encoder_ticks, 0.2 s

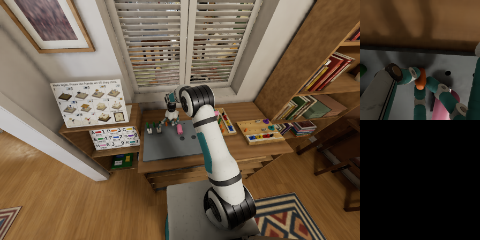R joints -13 48 82 1 49 152, 678 160 48, 0 0 -100, -76 -65 0, 13, tips 0 -13 146, 112 -36 130, 9 12 146, -9 12 146, -112 -36 130. Torso joints 644. Base. Head -8 48. Camera 35 201 809, 65 -11 -75, -14 -99 2
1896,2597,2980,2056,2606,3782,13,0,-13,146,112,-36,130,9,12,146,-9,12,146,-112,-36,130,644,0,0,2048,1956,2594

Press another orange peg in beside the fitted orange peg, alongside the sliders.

1896,2597,2980,2056,2606,3782,24,0,23,112,106,-34,135,-11,-16,118,12,-17,117,-106,-34,135,644,0,0,2048,1957,2594
